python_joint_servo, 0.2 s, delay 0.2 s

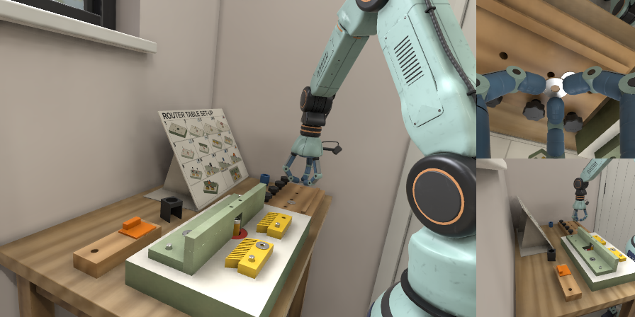R joints 58 18 112 14 44 -147, 222 -373 58, 1 -1 -100, 18 98 -1, 18, tips 0 -19 132, 15 8 132, -14 8 132. Torso joints 171. Base. Camera 167 481 312, 29 -93 -23, -94 -32 10
arm.servo_j([1.009, 0.312, 1.963, 0.238, 0.768, -2.558])
arm.gripper.move(0.018)
arm.move_thumb(0.000, -0.019, 0.132)
arm.move_index(0.015, 0.008, 0.132)
arm.move_middle(-0.014, 0.008, 0.132)
torso.move(0.171)
base.move(0.000, 0.000, 0.000)

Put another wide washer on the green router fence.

arm.servo_j([0.789, 0.185, 2.032, 0.193, 0.799, -2.120])
arm.gripper.move(0.004)
arm.move_thumb(0.000, -0.014, 0.129)
arm.move_index(0.008, 0.006, 0.128)
arm.move_middle(-0.007, 0.003, 0.127)
